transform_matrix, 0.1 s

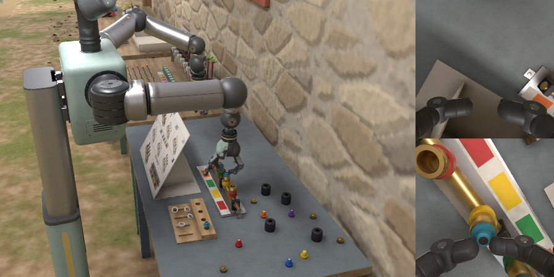R 511 -21 93, -5 -1 -100, -82 57 4, 8, tips 0 -14 129, 23 78 145, 0 12 130, -23 78 145. L 520 339 200, 0 0 -100, 42 -91 0, 21, tips 0 21 129, 23 -102 130, 0 -18 131, -23 -102 130. Base. Camera -68 -1409 1006, 30 84 -45, 94 -34 0
right matrix: -0.568 -0.822 -0.052 0.511 -0.822 0.569 -0.008 -0.021 0.036 0.038 -0.999 0.093; gripper: 0.008; thumb: 0.000 -0.014 0.129; index: 0.023 0.078 0.145; middle: 0.000 0.012 0.130; ring: -0.023 0.078 0.145
left matrix: 0.909 0.416 0.003 0.520 0.416 -0.909 0.002 0.339 0.003 0.000 -1.000 0.200; gripper: 0.021; thumb: 0.000 0.021 0.129; index: 0.023 -0.102 0.130; middle: 0.000 -0.018 0.131; ring: -0.023 -0.102 0.130
base: 0.000 0.000 0.000

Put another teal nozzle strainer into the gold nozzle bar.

right matrix: -0.568 -0.821 -0.052 0.511 -0.822 0.569 -0.008 -0.021 0.036 0.039 -0.999 0.093; gripper: 0.000; thumb: 0.000 -0.014 0.128; middle: 0.000 0.009 0.129
